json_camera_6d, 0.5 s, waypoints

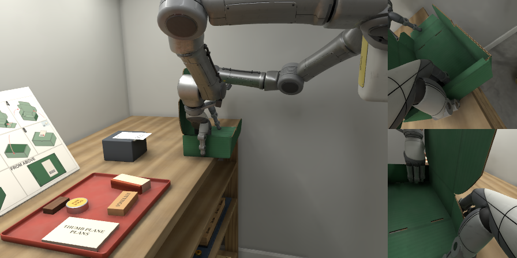R 62 -6 1358, 19 96 -19, -83 6 -55, 104, tips 9 -12 133, 25 112 135, 7 113 136, -11 113 131. L 31 78 1077, -3 100 1, -26 0 -96, 5, tips 18 -46 132, 24 -66 132, 7 -68 133, -11 -66 130. Base. Camera 1226, -4 -96 -26
{"right": {"position": [0.062, -0.006, 1.358], "rotation": [0.522, -0.269, -0.809, -0.830, 0.056, -0.554], "gripper": 0.104, "thumb": [0.009, -0.012, 0.133], "index": [0.025, 0.112, 0.135], "middle": [0.007, 0.113, 0.136], "ring": [-0.011, 0.113, 0.131]}, "left": {"position": [0.031, 0.078, 1.077], "rotation": [0.964, 0.037, -0.263, -0.264, 0.002, -0.965], "gripper": 0.005, "thumb": [0.018, -0.046, 0.132], "index": [0.024, -0.066, 0.132], "middle": [0.007, -0.068, 0.133], "ring": [-0.011, -0.066, 0.130]}, "base": [0.000, 0.000, 0.000]}

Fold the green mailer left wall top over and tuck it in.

{"right": {"position": [0.065, 0.010, 1.358], "rotation": [0.565, -0.289, -0.773, -0.810, -0.015, -0.586], "gripper": 0.092, "thumb": [0.012, 0.012, 0.138], "index": [0.029, 0.108, 0.136], "middle": [0.007, 0.112, 0.136], "ring": [-0.011, 0.113, 0.131]}, "left": {"position": [0.036, 0.081, 1.078], "rotation": [0.969, 0.027, -0.245, -0.245, 0.024, -0.969], "gripper": 0.007, "thumb": [0.018, -0.045, 0.132], "index": [0.024, -0.067, 0.132], "middle": [0.007, -0.068, 0.133], "ring": [-0.011, -0.068, 0.131]}, "base": [0.000, 0.000, 0.000]}
